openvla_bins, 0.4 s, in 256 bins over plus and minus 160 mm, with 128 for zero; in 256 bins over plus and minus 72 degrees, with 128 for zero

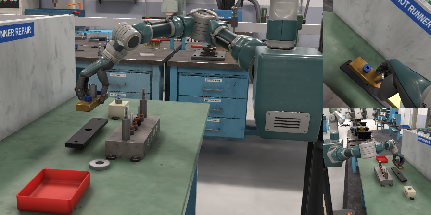R -214 -25 1404, -1 99 17, -100 0 -4, 38, tips 16 21 124, 21 75 126, 4 72 126, -12 69 121, -28 67 110. Base. Camera 450, 2 -97 -24

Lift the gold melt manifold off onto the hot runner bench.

67 161 147 128 128 128 61 128 128 128 128 128 128 128 128 128 128 128 128 128 128 128 128 128 128
